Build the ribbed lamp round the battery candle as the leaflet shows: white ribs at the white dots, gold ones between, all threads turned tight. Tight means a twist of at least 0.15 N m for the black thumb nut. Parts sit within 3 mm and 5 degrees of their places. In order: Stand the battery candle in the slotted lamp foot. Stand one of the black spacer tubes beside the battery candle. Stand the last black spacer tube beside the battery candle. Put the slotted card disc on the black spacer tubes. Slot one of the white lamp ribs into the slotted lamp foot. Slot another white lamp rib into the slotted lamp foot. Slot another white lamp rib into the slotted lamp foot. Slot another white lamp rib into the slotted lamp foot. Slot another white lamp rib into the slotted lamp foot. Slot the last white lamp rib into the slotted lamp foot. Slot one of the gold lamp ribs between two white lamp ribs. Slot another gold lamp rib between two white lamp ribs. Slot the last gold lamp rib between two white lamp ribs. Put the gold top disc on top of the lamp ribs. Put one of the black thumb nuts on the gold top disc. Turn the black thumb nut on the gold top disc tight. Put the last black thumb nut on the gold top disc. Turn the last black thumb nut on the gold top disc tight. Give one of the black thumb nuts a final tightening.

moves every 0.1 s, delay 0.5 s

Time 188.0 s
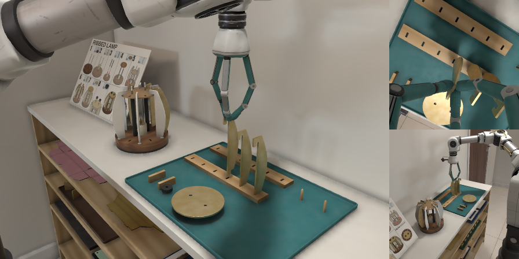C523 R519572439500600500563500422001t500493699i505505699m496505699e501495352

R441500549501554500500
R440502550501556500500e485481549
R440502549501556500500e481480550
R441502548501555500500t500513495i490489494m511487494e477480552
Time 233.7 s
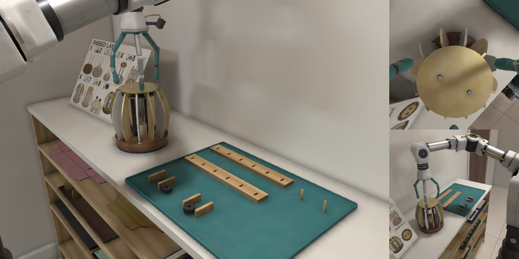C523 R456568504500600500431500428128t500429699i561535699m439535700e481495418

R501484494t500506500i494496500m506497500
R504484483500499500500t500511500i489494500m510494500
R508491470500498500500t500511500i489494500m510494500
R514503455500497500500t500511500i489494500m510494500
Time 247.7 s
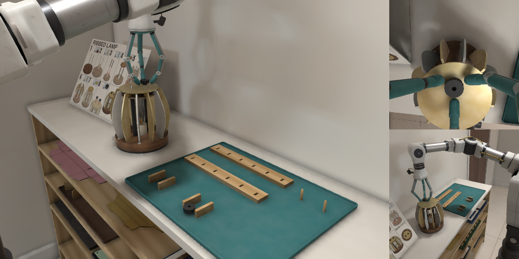C523 R460570509499600500548500412033t500477699i520512699m480512700e481501422

R498500500500431500500
R499500500500431500500
R498499500500431500500
R498499500500431500500
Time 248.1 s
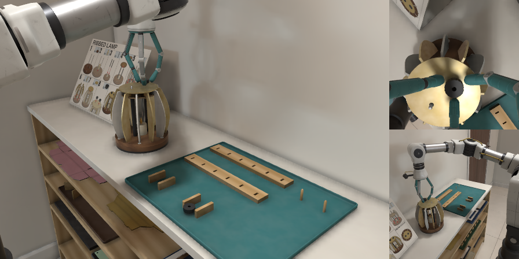C523 R460570509500600500597500474033t500477699i520512699m480512700e481504422

R498499500501432500500
R499499500500442500500
R499499500500454500500
R498499501500472499500
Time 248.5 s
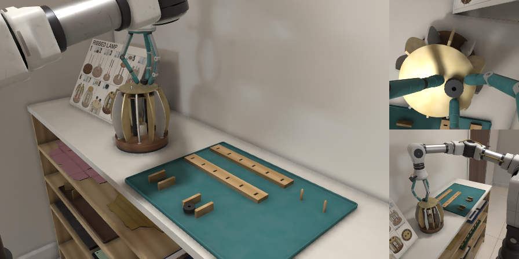C523 R460570509499600500585501553033t500477699i520512699m480512700e482506423

hold
R498499500
R499499500500499500500
hold
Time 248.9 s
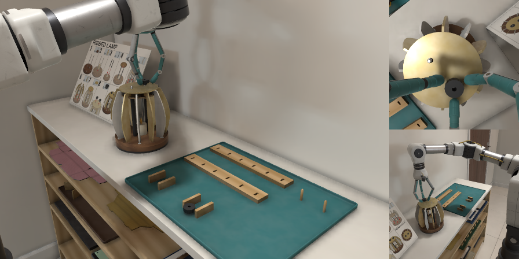C523 R460570509499600500530501595033t500477699i520512699m480512700e482508423

hold
hold
R498499500500502500500t500504501i496498501m505497500
R498499500500504500500
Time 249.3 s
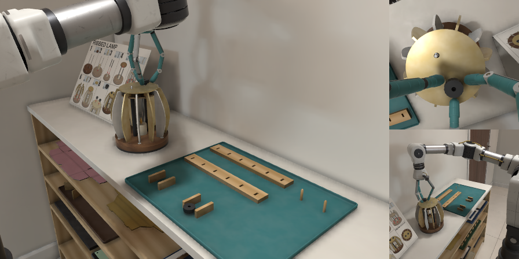C523 R460570509500600500519500598033t500477699i520512699m480512700e482508423

R498499500500507500500t500504500i496498500m505497500
R498499500500511500500t500502499i498498499m502498499
R498499500500521500500t500507498i493495497m507495497
R498499500500532500500t500508498i492495497m508495497e499496500
R498499500500548500500t500508498i490495497m509494497
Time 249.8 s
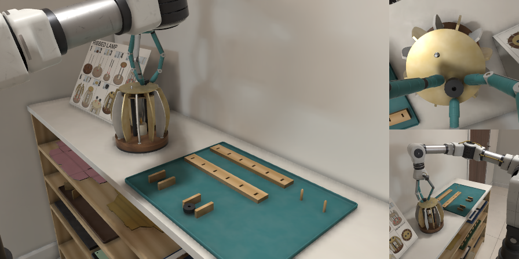C523 R460570509499600500520500598029t500479700i518511700m482511700e482508423

R498499500500560500500t500509497i488495496m511492496
R498499500500568500500t500510497
R499499500499571500500i487495496m512491495
R499499500499572500500t500511497i485494495m514489495
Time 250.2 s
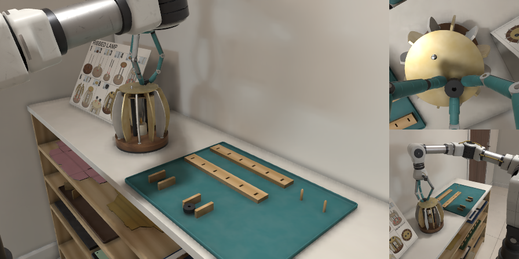C523 R460570509499600500536500593022t500482699i516508699m485509699e482507423

R499499500500572500500t500512496i483493494m515488494
R498499500500572500500t500513496i482493494m516488494
R498499500500572500500m516488493e498491499
R498499500499572500500
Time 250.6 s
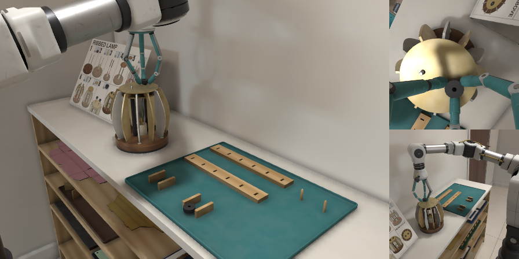C523 R460570509499600500588501548021t500483699i515508699m486510699e482505422

R498498500499572500500
R498499500500573500500
R498499500500573500500
R498499500500572500500
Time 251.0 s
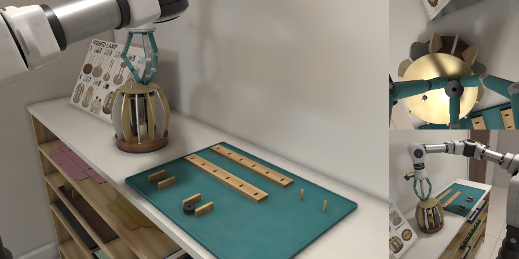C523 R460570509499600500594501466020t500483699i515508699m486509699e481504422

R498498500499572500500i482494494
R498498500499572500500
R498499500499573500500
R498499500500572500500
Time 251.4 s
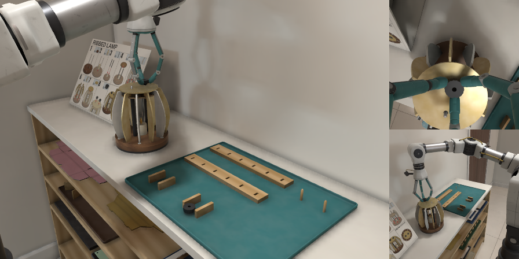C523 R460570509499600500536500407020t500483699i515508699m486509699e481501422

R497499500500572500500
R498499500500572500500
R498499500499573500500e494489502
R498498501499573500500i482495494m516487493
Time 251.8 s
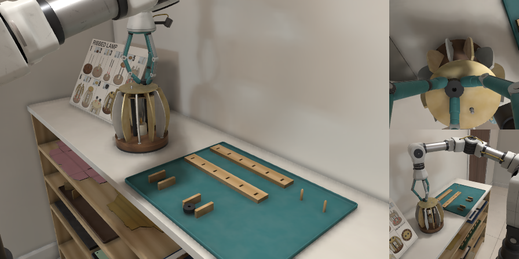C523 R460570509499600500454499411020t500483699i514508699m486509699e480498421

R498498501499572500500
R498499501500572500500
R498499501500571500500
R498499500500562500500
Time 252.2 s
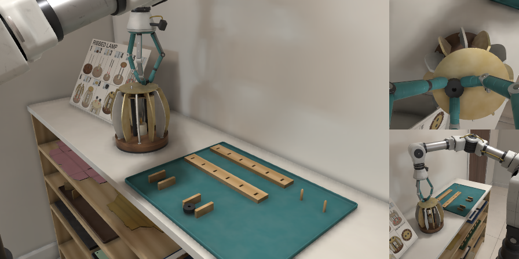C523 R460570509499600500403499476020t500483699i514508699m486509699e479495421

R498499501500550500500
R498498501500532500500
Rt500509498i488498497m511492496
Rt500510497i486497496m513491495
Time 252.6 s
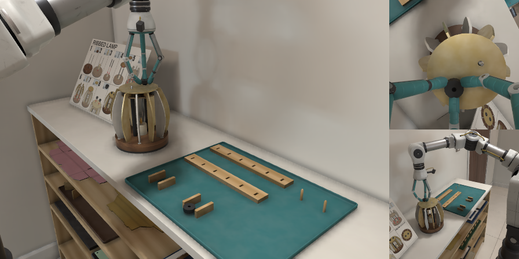C523 R460570508499600500418500558020t500483699i514508699m485508699e477491421

Rt500512496i484496495m516490494
Rt500514496i483495494m518489493
hold
Rt500507498i491497497m509494497
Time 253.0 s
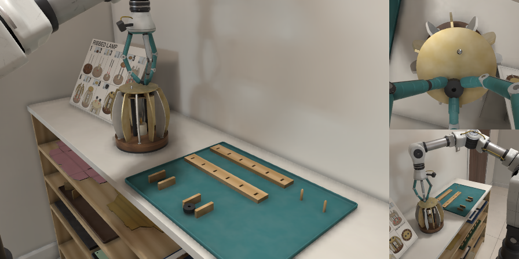C523 R460570509499600500460500592020t500483699i514508699m485508699e476489421

R498499500500497499500t500499500i500500501m500499500
R498499500500492499500t500499500i501501500m499500500
R499499500500485499500t500498500i501501500m499501500
R499499500500474500500t500498500i502501500m499501500
R499499500500461500500t500498500i502501500m498502500
R499499500500448500500t500497500i503502500m497502500
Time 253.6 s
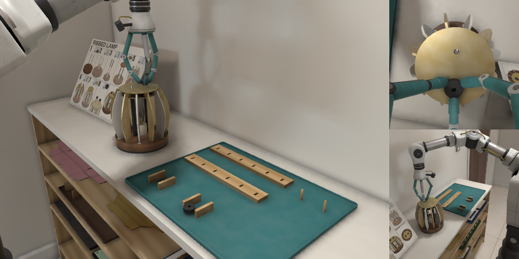C523 R459570509499600500462500593021t500483699i514508699m485508699e476489421

R499499500500438499500i503502500
R499499501500433499500
R499499500500431499500i502501500
R499499500500431500500m500501500
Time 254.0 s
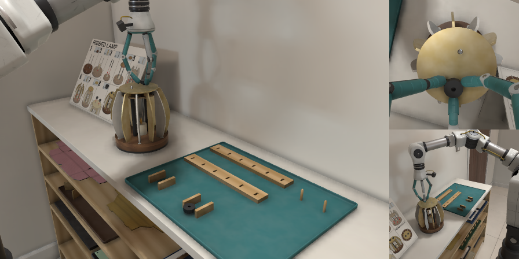C523 R460570509500600500443500582026t500479700i516510700m483509700e476490421

R499499500500430500500i501500500
R498500500500430500500
R498499501500430499500
R498500500500430499500e501506502
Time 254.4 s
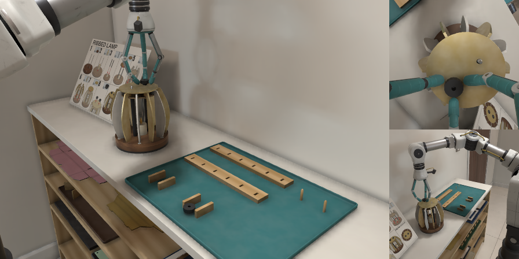C523 R460570509500600500403500525033t500477700i519512700m480511700e478494421

R498499500500430499500
R498499500500430499500
R498499500500430500500
R499499500500430500500
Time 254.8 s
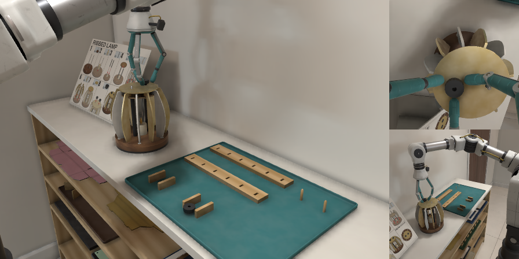C523 R460570509499600500416500446033t500477700i520512700m480512700e480498421

R499499500500430500500
R499499500500430499500
R498499500500430499500
R498499500500430499500
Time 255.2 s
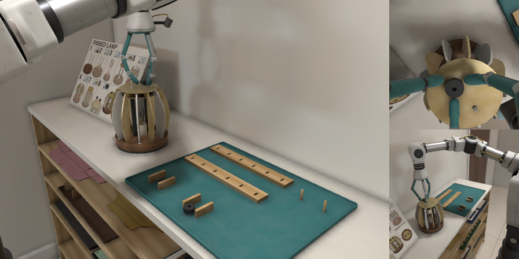C523 R460570509500600500483500401033t500477700i520512700m480512700e480499422

R498499500500430500500
R499499500500430500500
R499499500500430500500
R499500500500430499500
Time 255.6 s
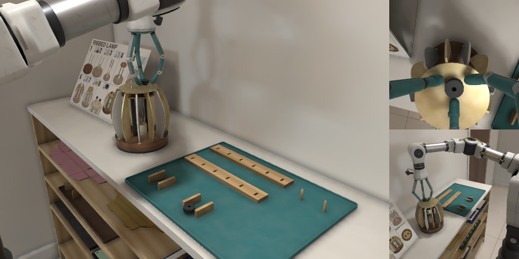C523 R460570509500600500561500421033t500477700i520512700m480512700e481502422

R498500500500430499500
R498499500500430499500
R498499501500430500500
R499499500499436500500
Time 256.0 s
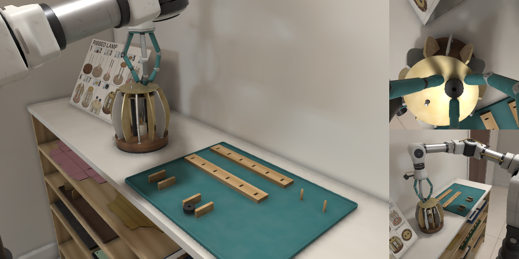C523 R460570509500600500600500491033t500477700i520512700m480512700e482505422

R499499500499447499500
R498499500500463499500
R498499500500479500500
hold
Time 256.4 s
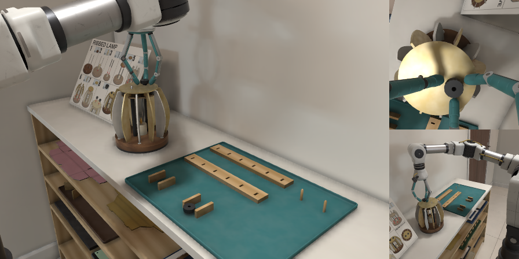C523 R460570509500600501574499568033t500477700i520512700m480512700e482507422

hold
hold
hold
R498499501500502499500t500503500i497498500m503498500
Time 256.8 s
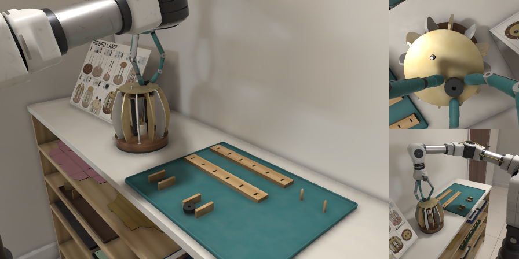C523 R460570509500600500524500597033t500477700i520512700m480512700e482508423

R498499501500505499500t500505500i496497500m505497500
R498499500500508500500t500505500i496497500e499496500
R498499500500511500500t500505500i496498500m504497500
R498499500500520500500t500504499i495498499m505497498
R498500500500532500500t500508497i490495496m510494496
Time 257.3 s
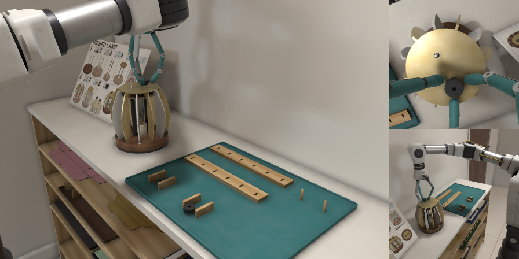C523 R460570509500600500520500598033t500477700i520512700m480512700e482508423

R498499501500548500500t500509496i488494495m512493495
R498499500500560500500
R498499500500567500500i489494496
R498499501501570500500
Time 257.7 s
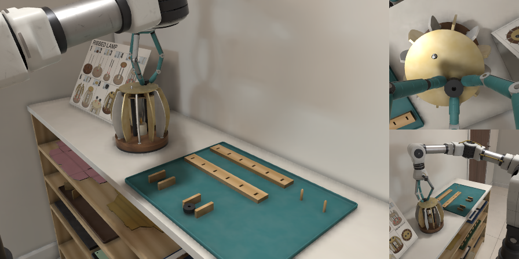C523 R460570509500600500530500595023t500482700i516509700m485509700e482506423

R498498501501572500500t500510497i488493495m513492495
R498498501500572500500t500511496i486492494m515491494
R498499501500572500500t500512496i485491494m516491493
R498499501500572500500
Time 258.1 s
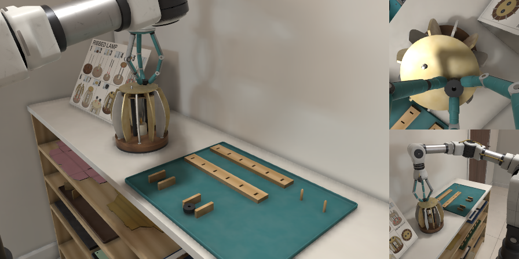C523 R460570509500600500576500564021t500483699i515508699m486508699e481505423

R498498501501572500500e498491499
R498498501501572500500m516491494
R498498501500572500500
R499498500500572500500
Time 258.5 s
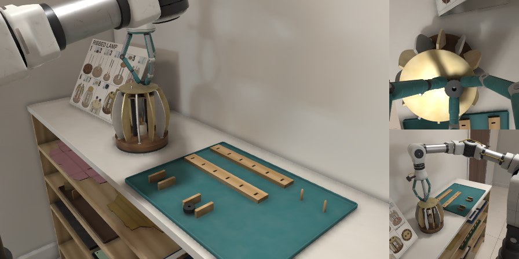C523 R460570509500600500599500486021t500483698i514508699m486508699e481504422

R499498500500572500500
R499498500501572500500
R498498500501572500500
R498498500500572500500
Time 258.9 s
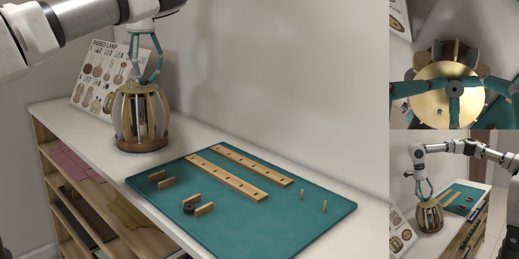C523 R459570509500600500555500416020t500483698i515508699m486509699e480501422

R498498500500572500500
R498498500500572500500e496491500
R498498500500572500500
R498498500500572501500
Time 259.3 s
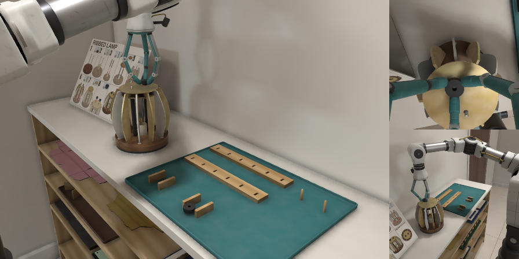C523 R459570509500600500474500404020t500483698i515508699m486509699e480499421

R498498500500573501500
R498498500500572500500
R498498500500572500500e494488500
R498498500500570500500
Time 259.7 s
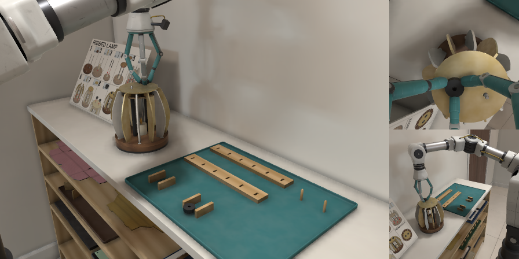C523 R460570509500600500410500456020t500483698i515508699m487508699e479496421

R498498499500562500500
R497498500500551500500
R497498500500532500500
R497498500500516500500
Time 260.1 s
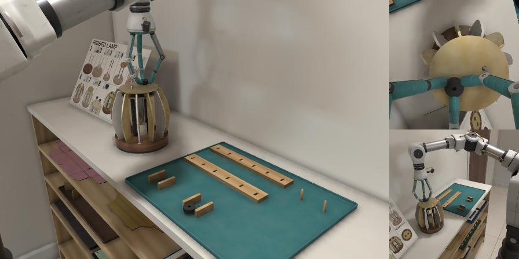C523 R460571509500600500408500539020t500483698i515507699m487508699e477492421

hold
hold
hold
hold
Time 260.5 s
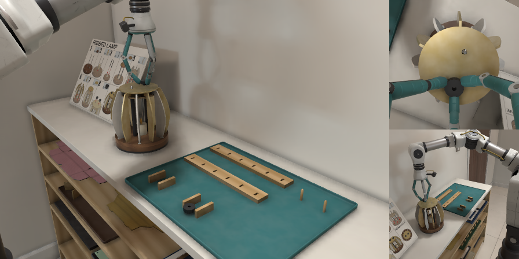C523 R460571509500600500454500589020t500483698i515508699m486508699e476489421

R497498500500497500500t500506498i492496497m508496497
R497498500500494500500t500499500i500500501m501500500
R497498500500488500500i501500500m499500500
R497498500500481500500t500499500i502501500m499501500
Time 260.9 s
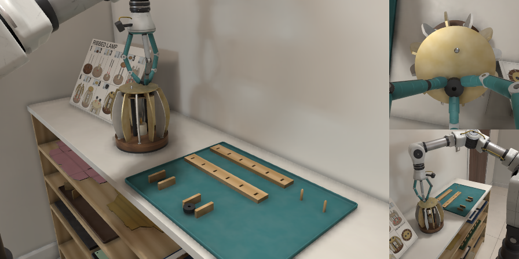C523 R460571509500600500462500593020t500483698i515508699m486508699e476489421

R498499500500467500500t500499500m499501500
R498499500500454499500t500498500i503502500m500502500
R498499500500442499500i502501500m500502499
R499499500500435499500i502501500m499502500
R499499500500432500500i501501500m497501500
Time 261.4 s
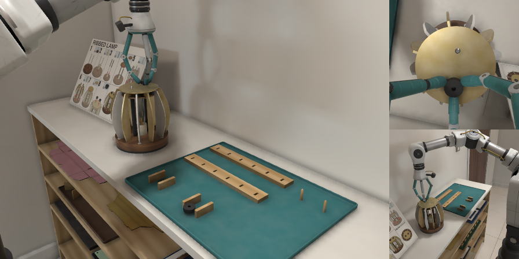C523 R460570509500600500455500589024t500481699i516508699m484508699e476489421

R499500500500431500500i501501500
R499499500500430499500t500499500i501501500m498501500
R498499500500430499500t500499501
R498499500500430499500t500499501
